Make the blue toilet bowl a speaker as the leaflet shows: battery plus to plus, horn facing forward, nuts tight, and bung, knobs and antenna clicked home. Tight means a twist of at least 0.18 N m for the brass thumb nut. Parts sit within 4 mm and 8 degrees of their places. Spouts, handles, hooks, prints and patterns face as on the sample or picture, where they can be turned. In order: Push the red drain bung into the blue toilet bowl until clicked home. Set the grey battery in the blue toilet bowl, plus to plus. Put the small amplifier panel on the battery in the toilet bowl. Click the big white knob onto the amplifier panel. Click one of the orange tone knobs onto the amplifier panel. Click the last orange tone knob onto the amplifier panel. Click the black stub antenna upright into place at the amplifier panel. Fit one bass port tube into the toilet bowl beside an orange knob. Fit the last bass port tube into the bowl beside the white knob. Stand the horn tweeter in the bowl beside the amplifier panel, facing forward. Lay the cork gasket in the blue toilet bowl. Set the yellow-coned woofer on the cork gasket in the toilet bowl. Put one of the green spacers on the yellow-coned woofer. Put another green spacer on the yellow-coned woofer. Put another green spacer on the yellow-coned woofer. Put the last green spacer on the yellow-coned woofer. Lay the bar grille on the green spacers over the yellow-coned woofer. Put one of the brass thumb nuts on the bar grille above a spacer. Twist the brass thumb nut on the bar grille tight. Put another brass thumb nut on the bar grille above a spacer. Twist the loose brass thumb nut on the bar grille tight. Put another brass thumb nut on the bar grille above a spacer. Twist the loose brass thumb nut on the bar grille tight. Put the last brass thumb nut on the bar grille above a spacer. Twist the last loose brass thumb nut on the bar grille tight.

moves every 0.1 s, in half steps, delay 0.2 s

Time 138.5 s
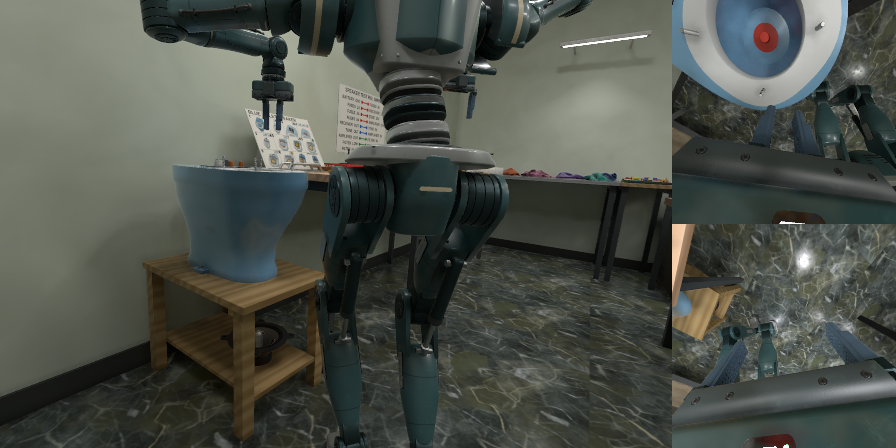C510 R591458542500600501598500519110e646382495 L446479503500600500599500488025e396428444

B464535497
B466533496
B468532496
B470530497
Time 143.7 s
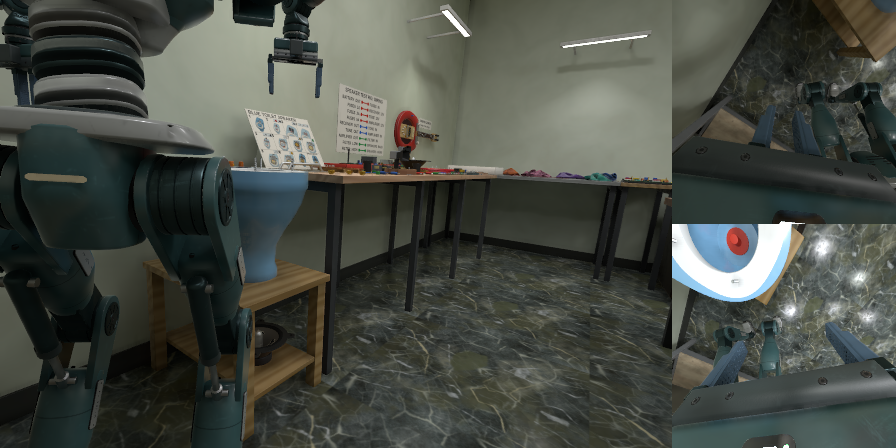C510 R463458490500600500599500516110e518382444 L317480454500600500599500486025e268428399

B509513500
B505507500
hold
hold
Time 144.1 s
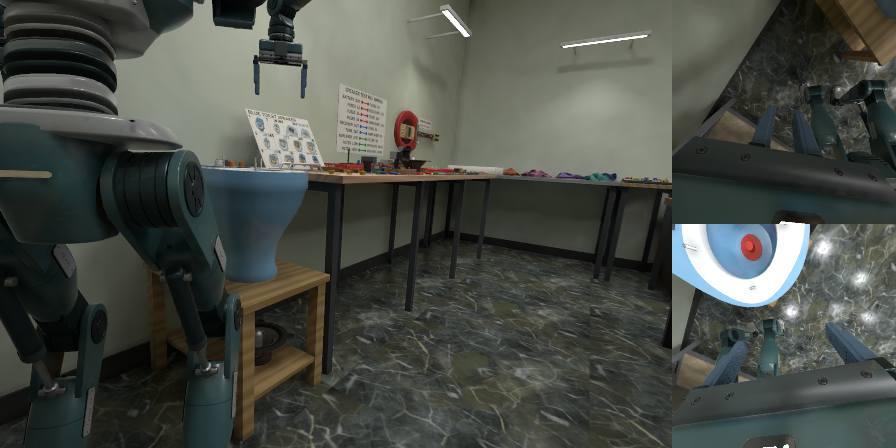C510 R456458493500600500599500516110e512382447 L311480457500600500599500486025e261428402

L502516506500504500540 B500500500
L499536514502508500540
L497562522502514498540
L498580528504518498540
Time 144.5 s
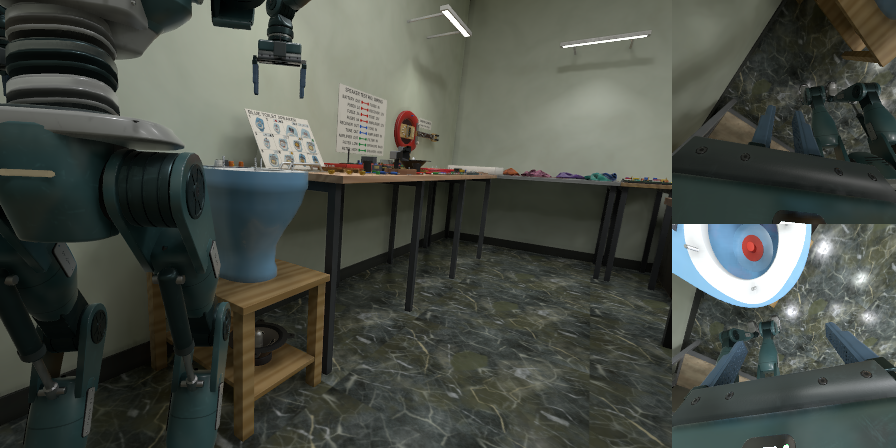C510 R457458493500600501599500516110e512382447 L311482458500600500599500484033e261430403

L500592532506522498540
L500596536506524498540
L500598536504524498535
L500600536504522498500
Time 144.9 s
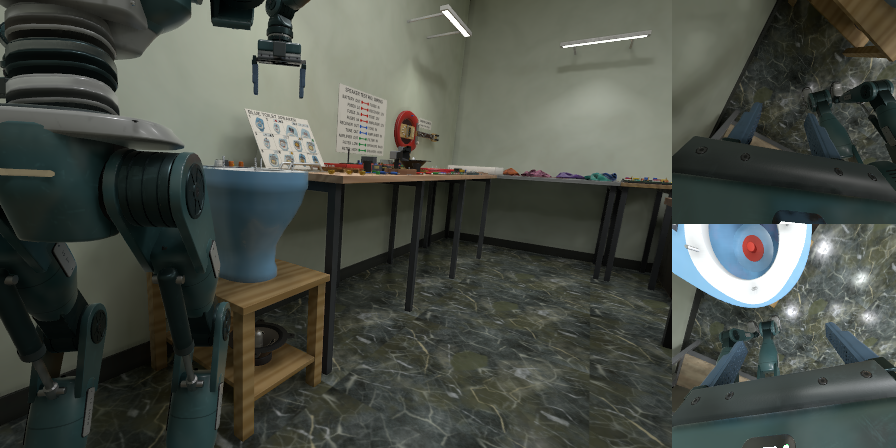C510 R456458493500600501599500516110e512382447 L310499465501600503595500470069e263437407

L498600536506522498500
L498598534506524498500
L500598534506524498500
L500598536504522498500
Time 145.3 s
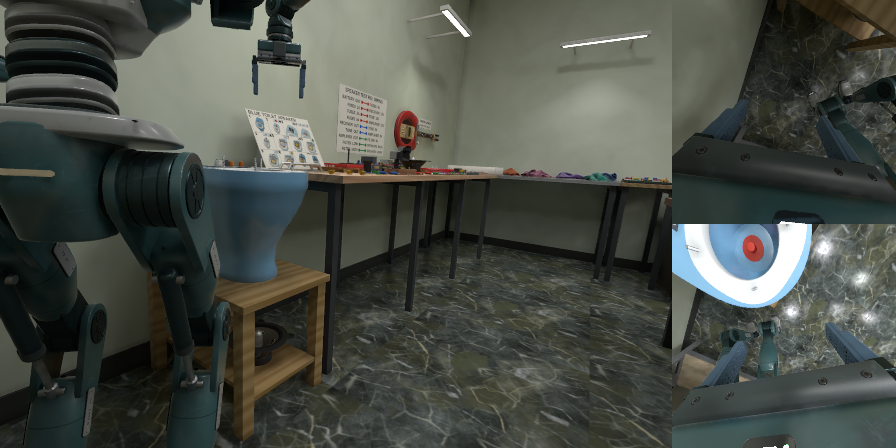C510 R456458493500600501599500516110e512382447 L310521472503600505589500454100e267448412

L500598536504522496500e528542532
L500598534504524496500
L500598536504524498500
L500598534504522496500
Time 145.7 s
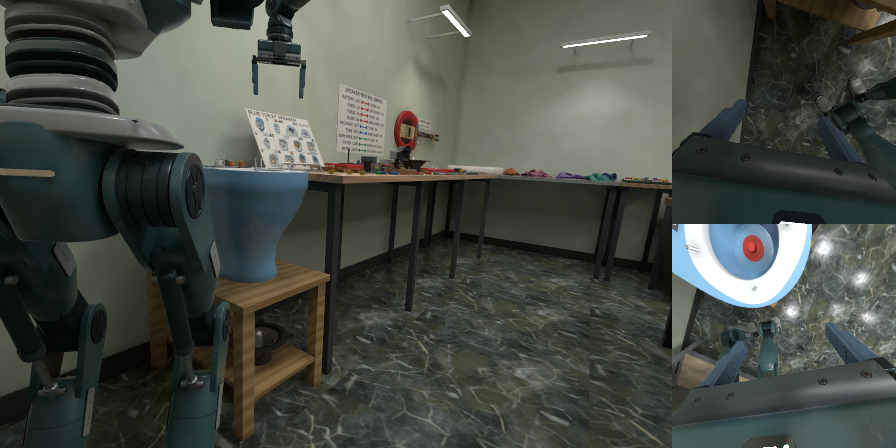C510 R456458493500600501599500516110e512382447 L310543480506600507579499439100e273458418

L500594534504522496500
L500586530504520496500
L500566524504516498500
L499544516502510500500
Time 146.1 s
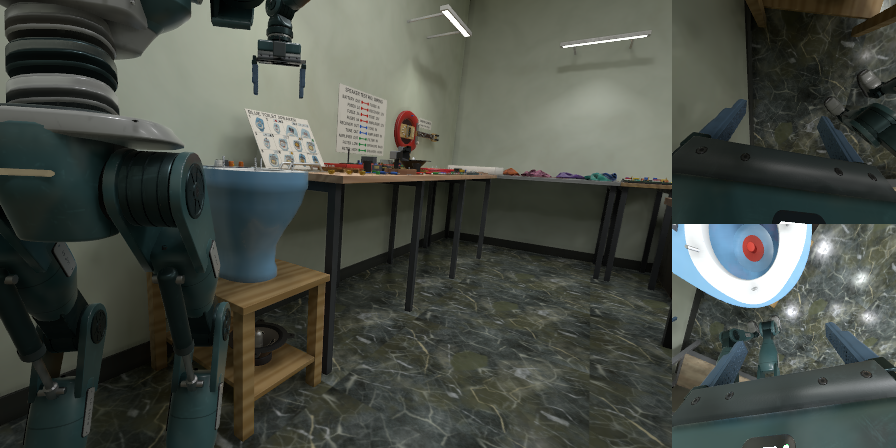C510 R456458493500600501599500516110e512382447 L310566488511599508566499425100e284468426

L499522508502504500500
hold
hold
L500498500500500500500
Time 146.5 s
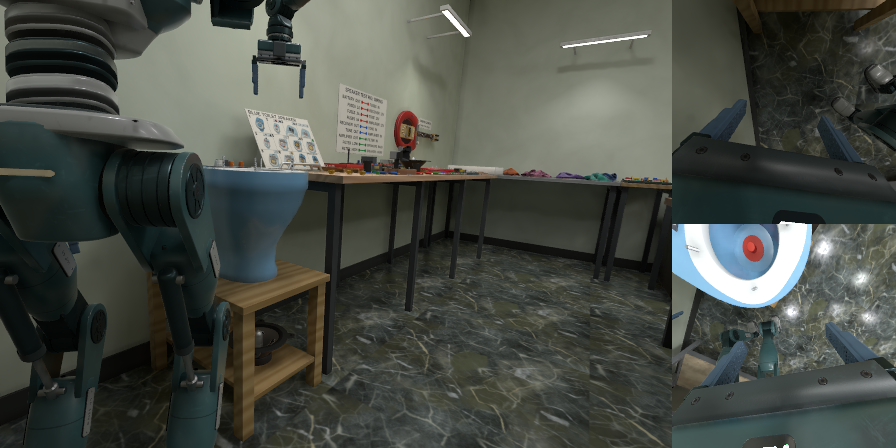C510 R456458493500600501599500516110e512382447 L309572490511599509563500422100e288471428

L500500500
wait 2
L507496509504500496500
L515490517509498491500
L526486528513496483500
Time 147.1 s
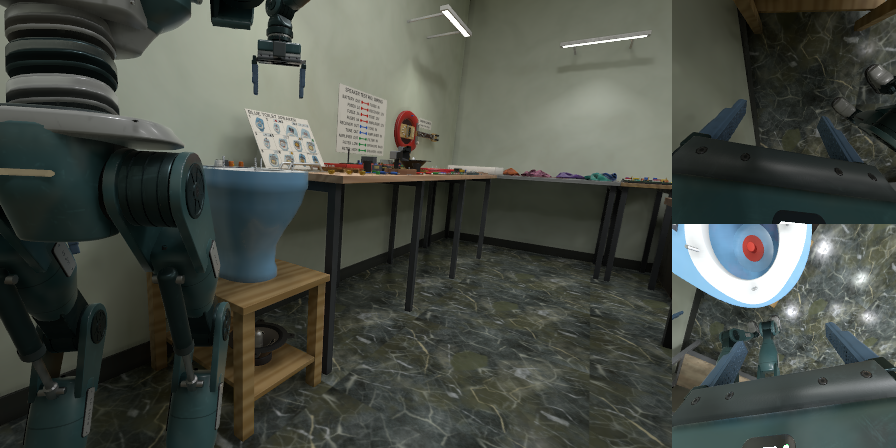C510 R456458493500600501599500516110e512382447 L309572490512599509563500422100e288471428

L534480538518494477500
L539476547522492475500
L541474547522492475500
L541476545522492475500
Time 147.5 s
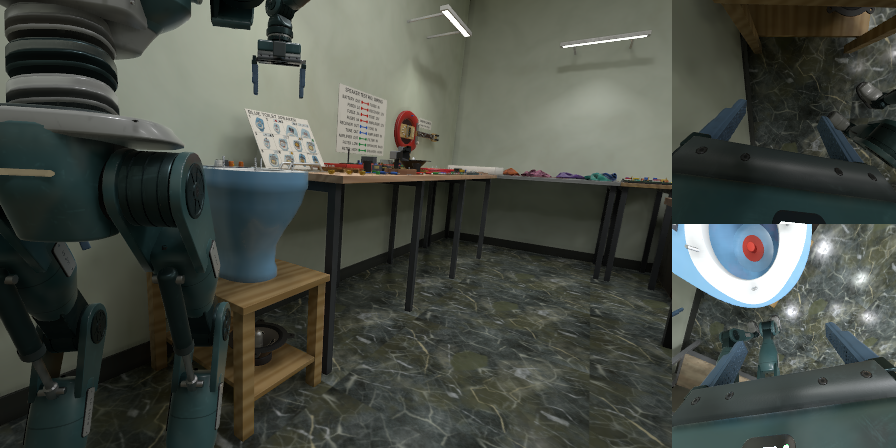C510 R456458493500600501599500516110e512382447 L317567499526594523566500425100e288472427

L537476543522494477500
L530480532517496481500
L521486521513496487500
L509494513
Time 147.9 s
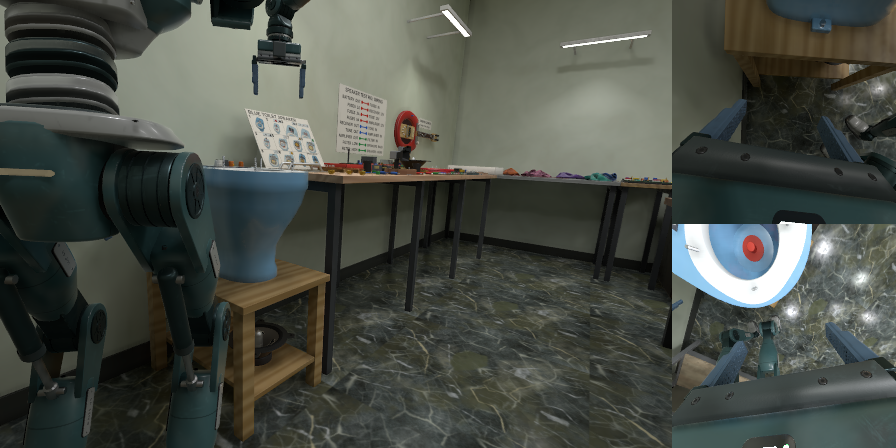C510 R456458493500600501599500516110e512382447 L324563507539585537569500428100e290475426

hold
hold
hold
hold
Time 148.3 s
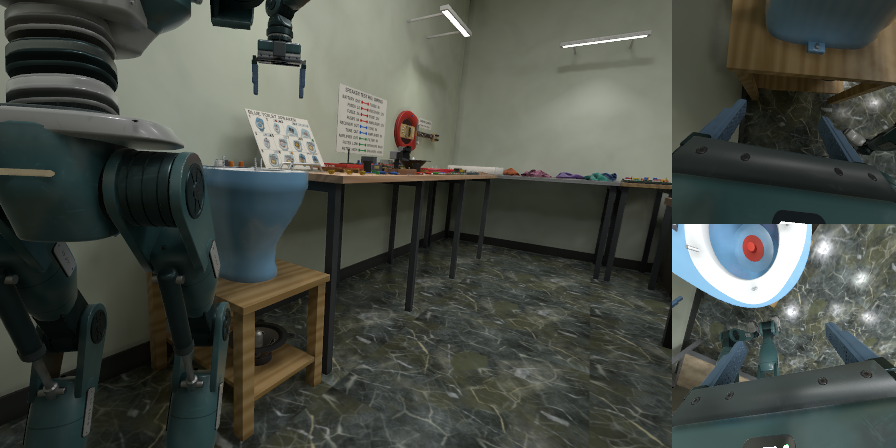C510 R456458493500600501599500516110e512382447 L326562509541582541570500429100e291476425

R516510501502496500500
R536520504506490500500
R560532506510482503500
R574540507510478503500
R564536506508482503500
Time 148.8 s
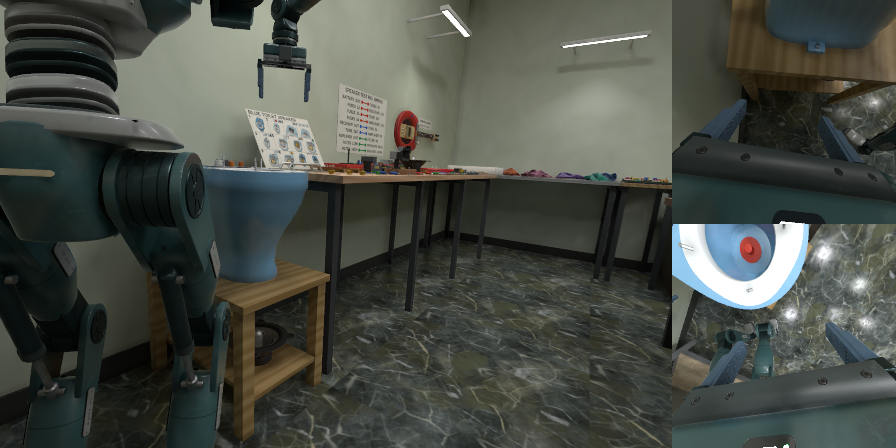C510 R463462494499600505597500523110e518390442 L326562509541582540570500429100e291476425

R546524505506486500500e532588466
R534518504506488500500e520564471 Le496496504
R532520504506490500500e510524473
R532520504506490500500e502476472
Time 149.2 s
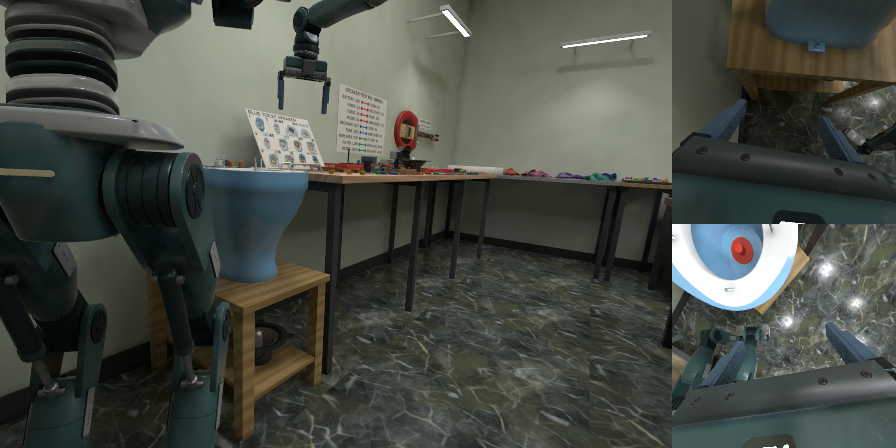C510 R474468495496599509594500535110e526409434 L326562509541582540570500429100e291475426

R542526505506486502500e494440470
R562544506508478505500
R575560511514474507500
R577572513516470507500
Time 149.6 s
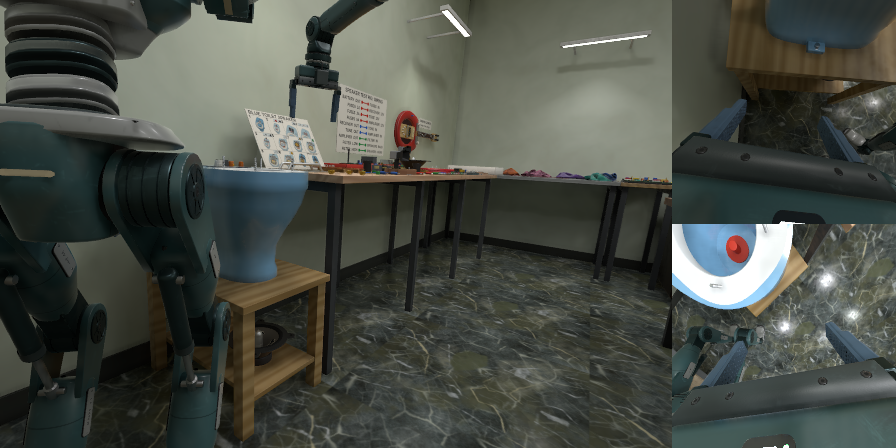C510 R483475496493599514589500546110e525400427 L326562509541582540570500429100e290475426

R569580515514468507500
R557588516511468509500
R545594517511468511500
R535600518511468511500
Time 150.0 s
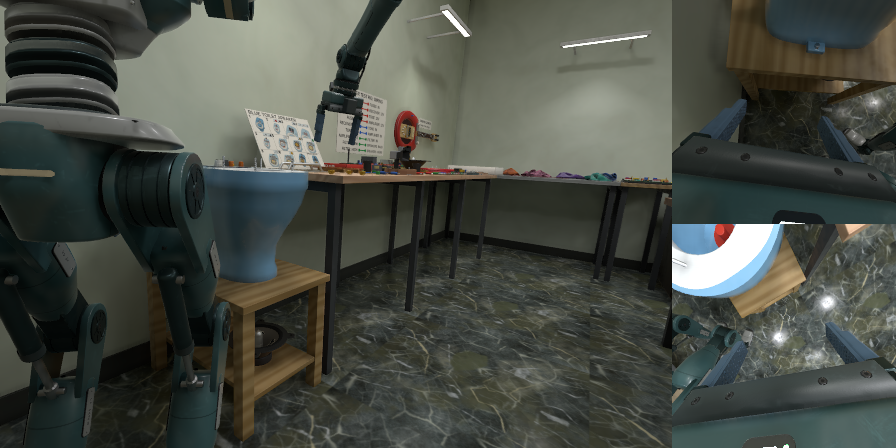C510 R498492499482596521576500565110e526402425 L326562509541582540570500429100e291475426

R525602520511470511500
R515602519509470511500
R509604519509470511500
R507606518509470511500
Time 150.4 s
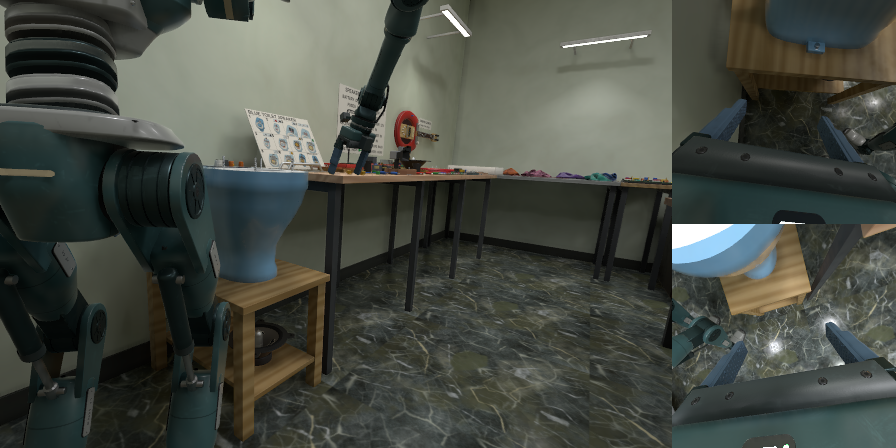C510 R503514504468592522559501580110e527418431 L326562509541582540570500429100e291475426

R507602518507470511500
R507598518507472511500
R507588514505476508500
R507568509504482506500
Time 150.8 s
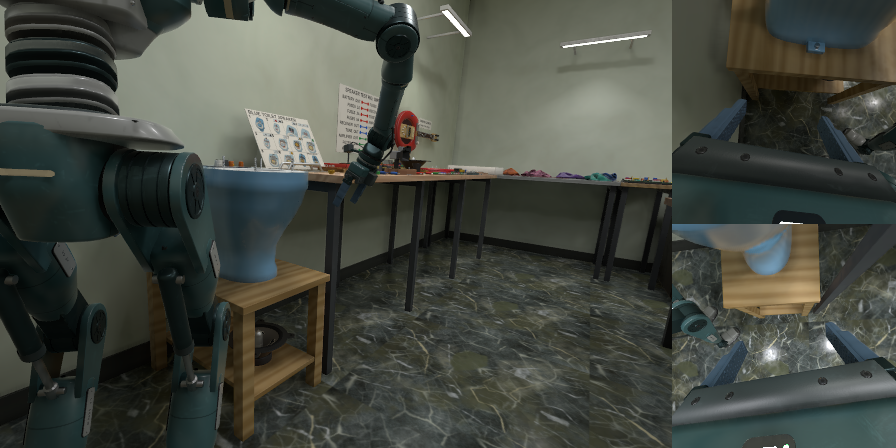C510 R504536508455587519540500592110e523441439 L326562509541582540570500429100e291475426

R505540508504490504500
R504518504502496502500
hold
hold
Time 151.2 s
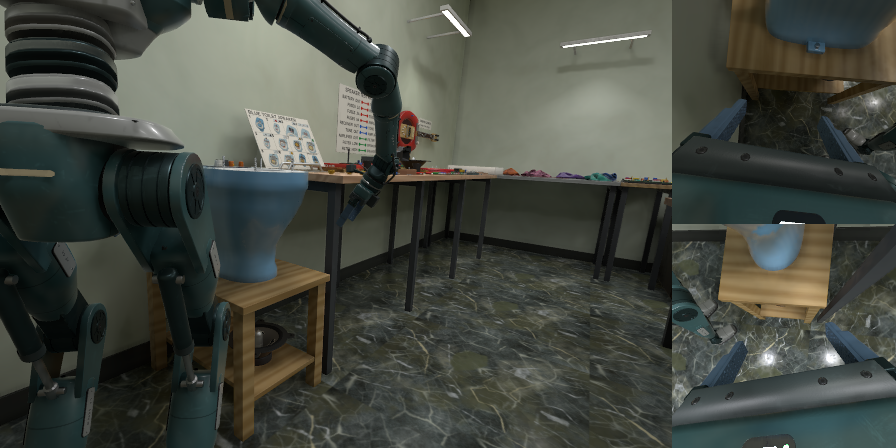C510 R505546510450585517531500595110e516453443 L326562509541582540570500429100e291475426

hold
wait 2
R500508500e500510498 L500508500e500508500
R500518500e500520498 L500518500e500518500
R498528500e500530498 L500528500e498528500
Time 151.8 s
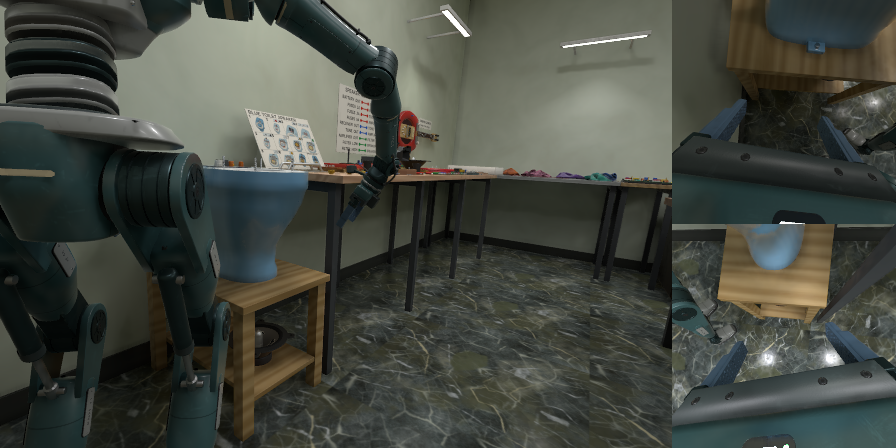C510 R505546510450585517532500595110e516454443 L326562509541582540570500429100e291476426

R500536500e500536500 L500536500e500536500
R500546500e498544502 L500546500e504544500
R500554502e494552504 L500554500e508548503
R500550500e496548502 L500550500e504546500
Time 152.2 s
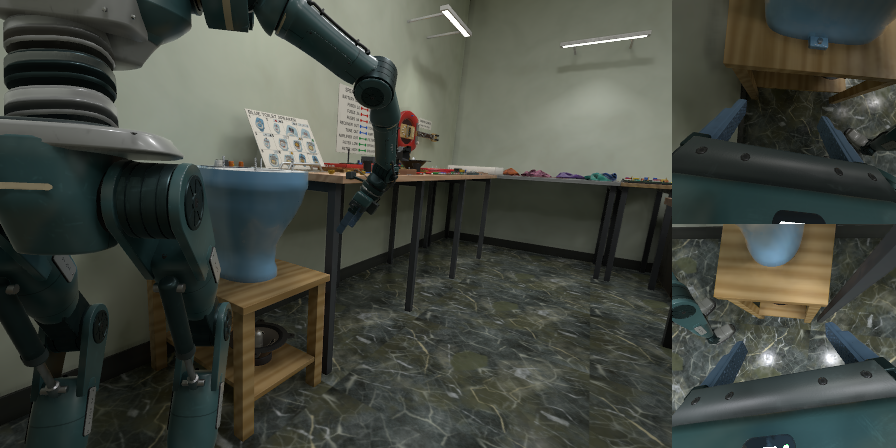C510 R505553510450585517532500595110e516461443 L326569509541582540570500429100e291483426

R500544500e500544500 L500544500e502544500
R500540500e500542500 L500542500e500542500
R500540500e500540500 L500540500e498540500
R500540500e500540500 L500540500e498540500
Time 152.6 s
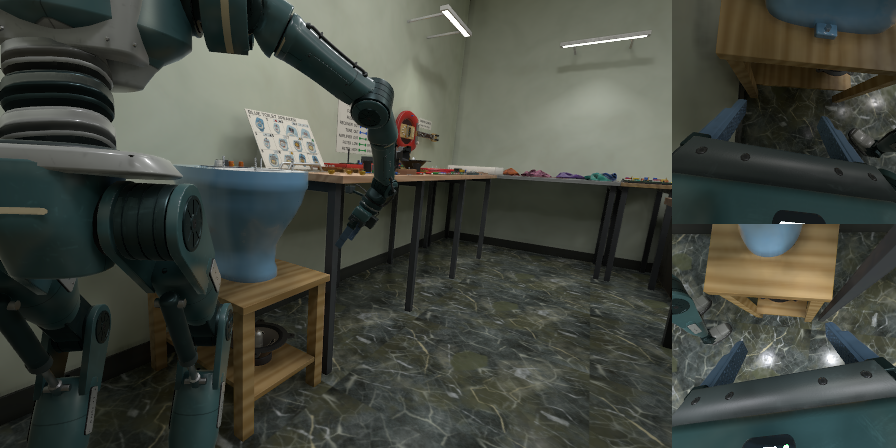C510 R505564510450585517532500595110e515472444 L326580509541582540570500428100e292493426

R500538500e502540500 L498540500e498540500
R500542500e500540500 L500542500e500542500
R502544500e500542500 L500542500e500542500
R500540500e500542500 L500540500e498542500
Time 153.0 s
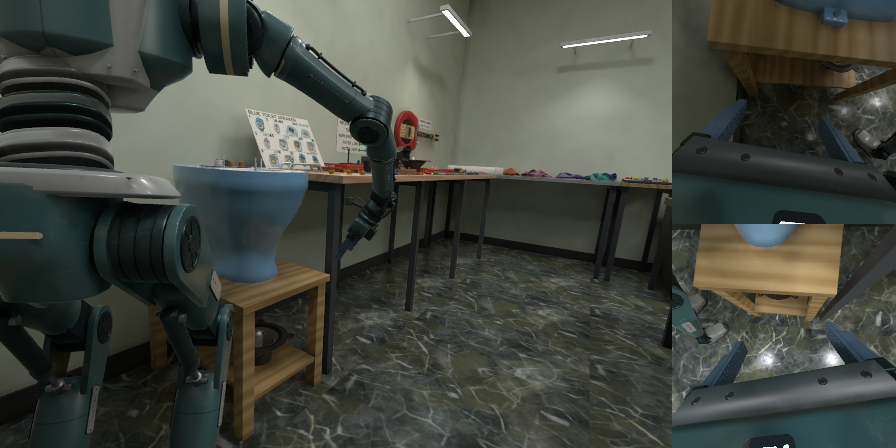C510 R505574510450585517532500595110e515481444 L326590509541582540570500429100e292502426

R500540500e500540498 L500540500e498542500
R500540500e500540500 L500540500e500542500
R500542500e500542500 L500542500e500542500
R500542500e500542500 L500544500e500542500
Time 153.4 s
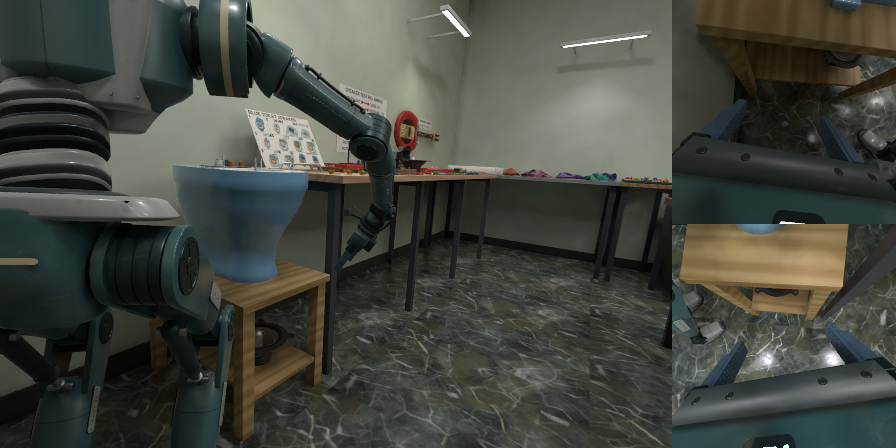C510 R505583510450585517532500595110e515490444 L326599509541582540570500429100e292511426

R500544500e500544500 L500544500e500544500
R500542500e500542500 L500540500e498542500
R500542500e500542500 L500540500e500542500
R500540500e500540500 L500540500e500542500
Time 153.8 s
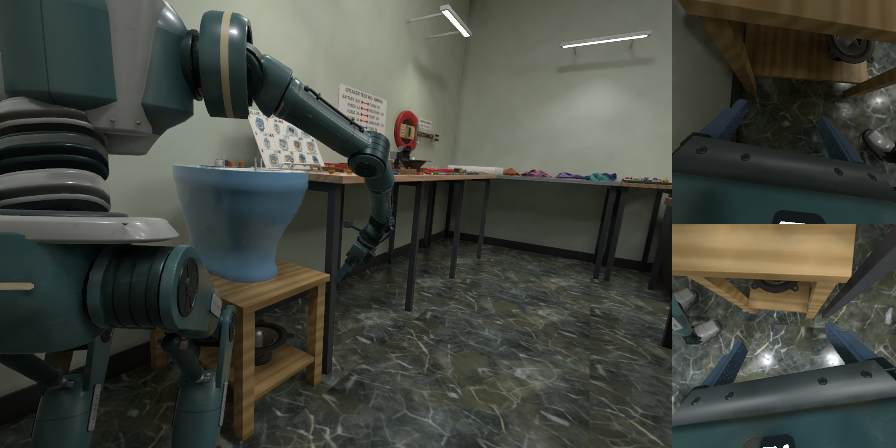C510 R505591510450585517532500595110e515499444 L326607509541582540570500429100e292520426

R500536500e502538498 L500538500e498540500
R500528500e506530496 L500530500e490534497
R500518500e506520496 L500518500e492524497
R500508500 L500508500e496510500
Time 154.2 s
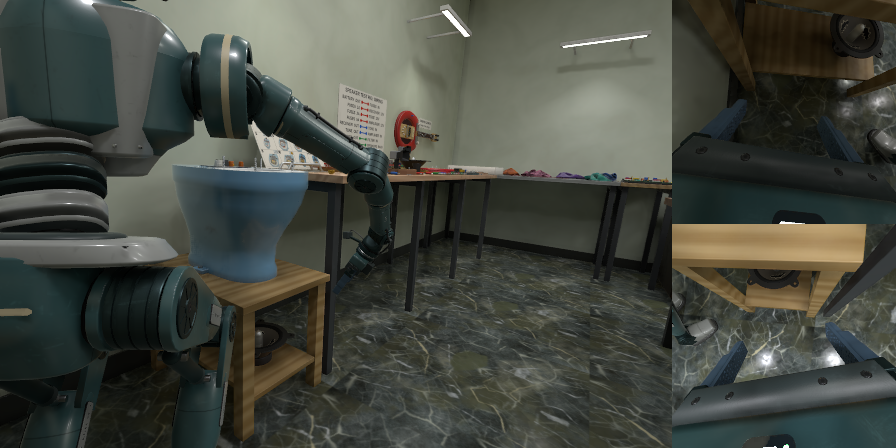C510 R505600510450585516531500595110e516507443 L326616509541582540570500429100e291529426

hold
hold
hold
hold
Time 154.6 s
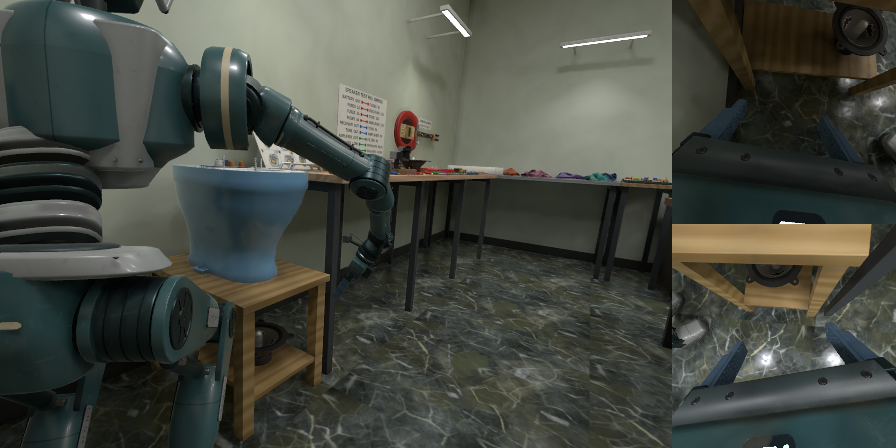C510 R505601510450585517532500595110e517508443 L326617509541582540570500429100e290530426

L497508486
L492518469502498498500
L485532449502496498500
L480542433502496498500
L477548420502496496500
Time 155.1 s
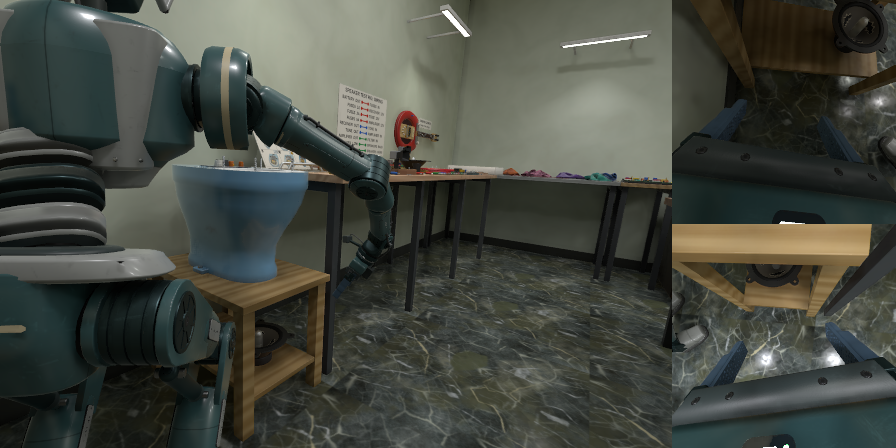C510 R505601510450585517532500595110e517508443 L324619504541581542571500429100e289531421

L476552414502496496500
L476552414502494498500
L474552414504494498500
L476552414504496496500
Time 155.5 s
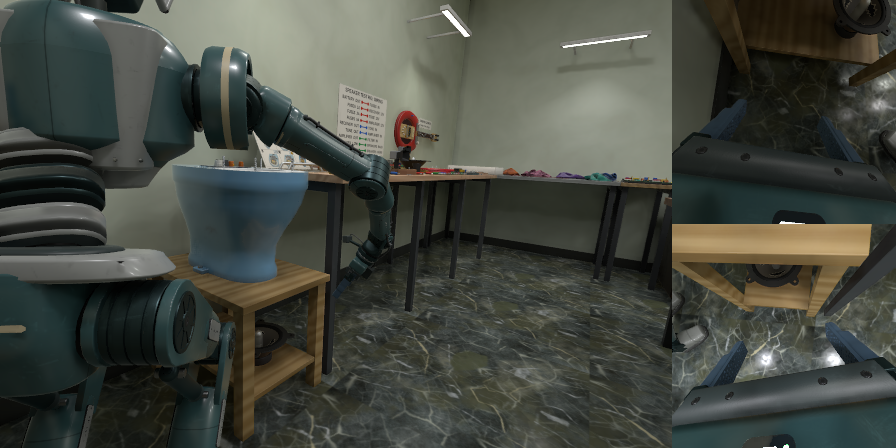C510 R505601510450585517532500595110e516508443 L319630487542580544573500431100e289535408

L478552414502496496500
L477550418502496498500
L479546426502496498500
L484534443502496498500
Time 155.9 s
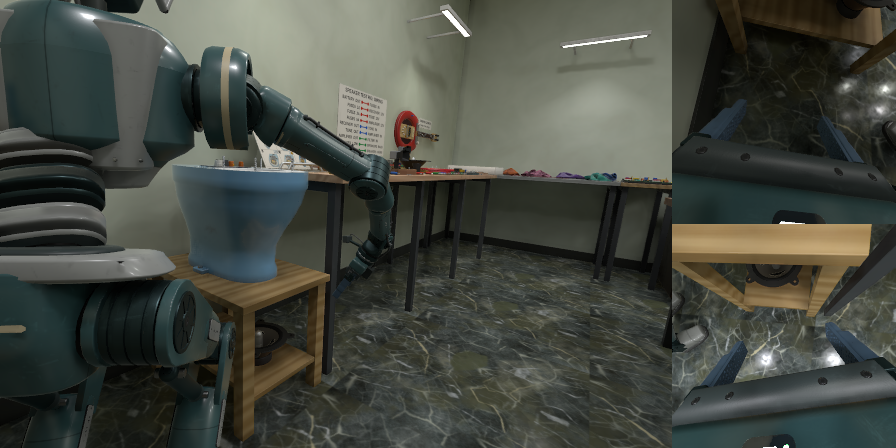C510 R505601510450585517532500595110e516508443 L314641469542578547575499434100e296540395

L489522461502498500500
L493512480
hold
hold
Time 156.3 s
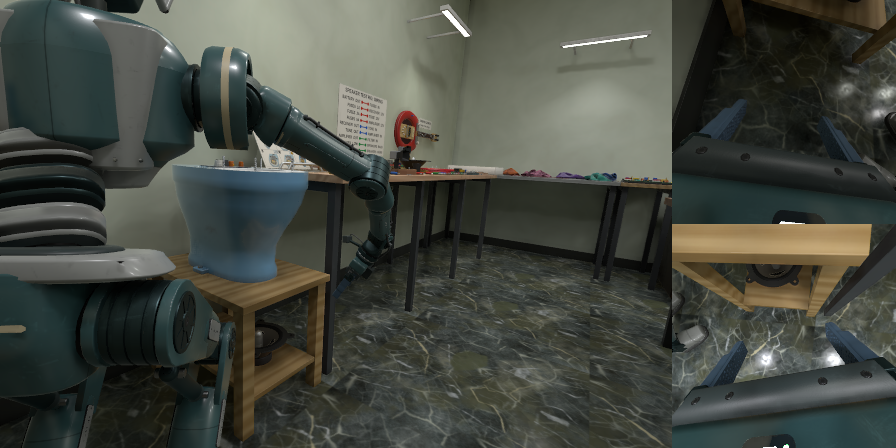C510 R505601510450585517532500595110e516508443 L311647458541577549577500436100e301543391

hold
hold
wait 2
R500494500 L500496500e498492504
R500486500e500486502 L500486500e498484504
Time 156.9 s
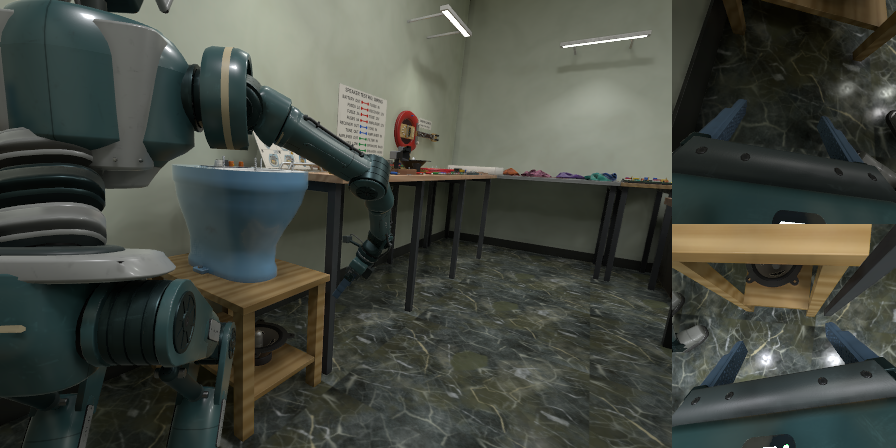C510 R505601510450585517532500595110e516508443 L310647457541577549577500436100e301543391

R502476500e500474502 L500474500e500474502
R500466500e500466502 L500466500e500466500
R500456500e502458498 L500456500e496458498
R500448500e504452496 L500448500e491452491
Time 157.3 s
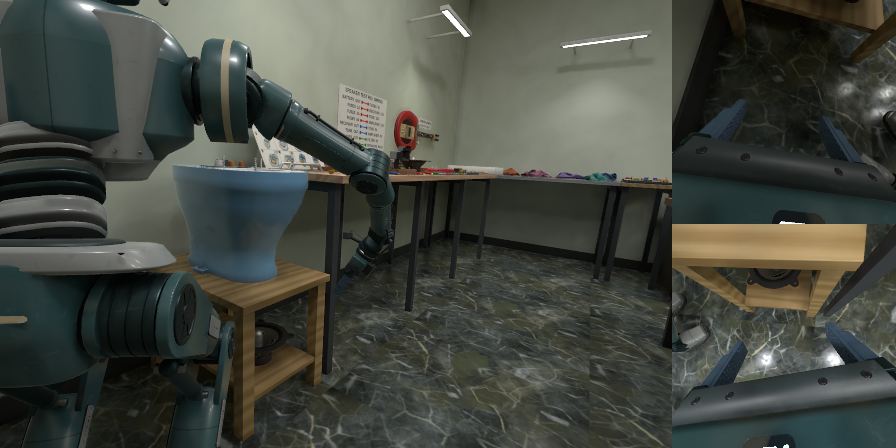C510 R505596510450585517532500595110e517503443 L310642457541577549577500436100e300538391

R500450500e504452498 L500450500e492454493
R500456500e502456500 L502458500e498458498
R500460500e500460500 L500460500e500460500
R500460500e500460500 L500458500e500460500
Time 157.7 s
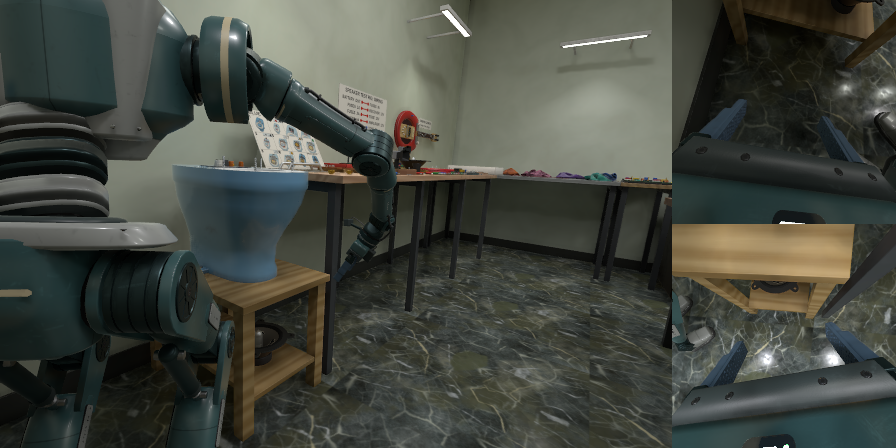C510 R505585510450585517532500595110e517492443 L311632457541577549577500436100e299528390

R500462500e498462500 L500460500e502460502
R500460500e498460500 L500460500e502460502
R500458500e500458500 L500458500e500458500
R500458500e500458500 L500458500e502458500
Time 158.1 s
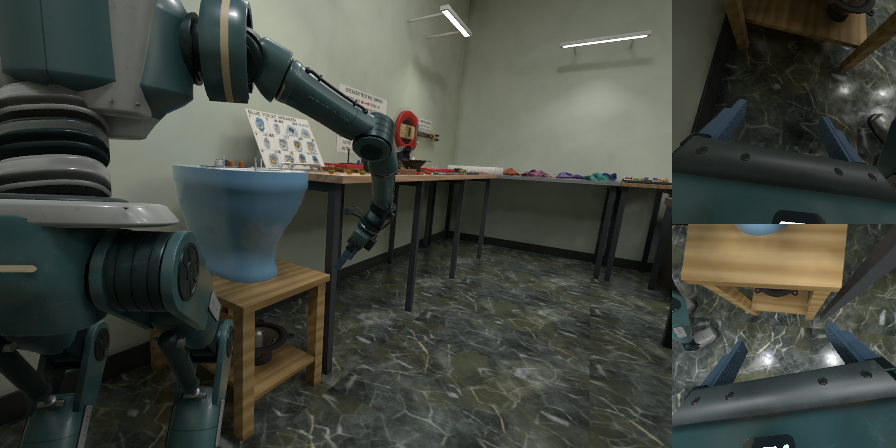C510 R505576510450585517532500595110e517484443 L311623457541577549577500436100e299519390

R498458500e500458500 L500460500e502458500
R498458500e500458500 L500458500e500458500
R500458500e500458500 L500456500e498458500
R502458500e500458500 L500458500e500458500
